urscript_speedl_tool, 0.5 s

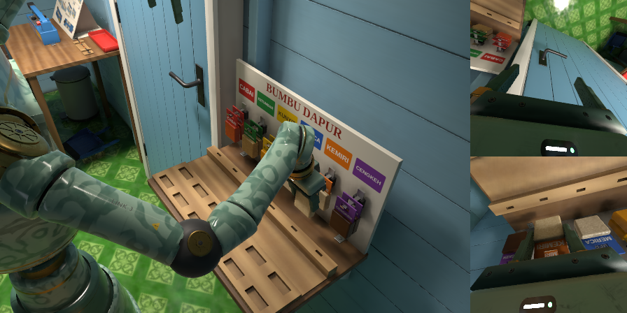R 170 646 611, 25 95 17, -57 0 82, 55. L -189 335 1015, 7 97 22, -69 -11 71, 110. Base. Camera 780, 0 64 77, 100 0 0

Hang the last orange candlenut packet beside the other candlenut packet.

speedl(in_tool([-0.029, -0.001, 0.012, 0.00, 0.00, 0.00]), a=5) # right
rq_move(145) # right
speedl(in_tool([0.000, 0.000, 0.000, 0.00, 0.00, 0.00]), a=5) # left
rq_move(0) # left
set_base([0.000, 0.000, 0.000])
